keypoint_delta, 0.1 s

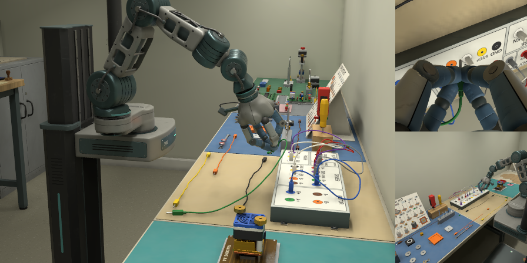R 210 385 1381, 43 88 19, 84 -47 27, 6, tips 0 -8 156, 9 0 157, 0 16 155, -18 0 155. Base. Camera 525, 0 24 97, 100 -1 0

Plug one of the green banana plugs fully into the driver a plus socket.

R528499497515496490503500492t500516490i475500482m500480488r520500488 B500500500
